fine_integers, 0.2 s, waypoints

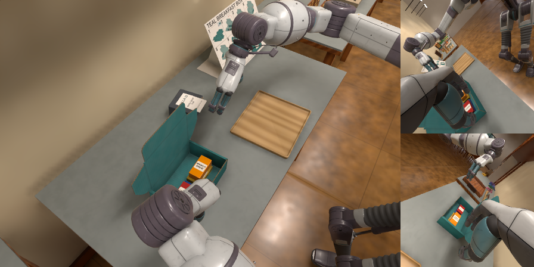R 713 -183 245, 17 -6 -98, 27 96 -1, 56, tips 21 20 153, 30 96 154, 6 96 155. L 714 222 244, 16 -7 -98, 44 90 1, 55, tips 21 -20 153, 30 -96 155, 6 -96 155. Base. Camera 647 505 942, 13 -60 -79, -98 -22 1
71288,-18329,24470,3951,29396,-529,5619,2103,1970,15347,3016,9628,15448,568,9630,15482,71431,22217,24359,6671,28923,-432,5488,2120,-2036,15303,3001,-9562,15482,583,-9566,15465,0,0,0

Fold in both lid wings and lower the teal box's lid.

71266,-18279,24498,3953,29384,-526,5682,2121,1985,15347,3011,9638,15446,571,9635,15478,71382,22291,24361,6677,28928,-429,5503,2139,-2063,15304,2995,-9493,15482,586,-9529,15461,49,-1170,259
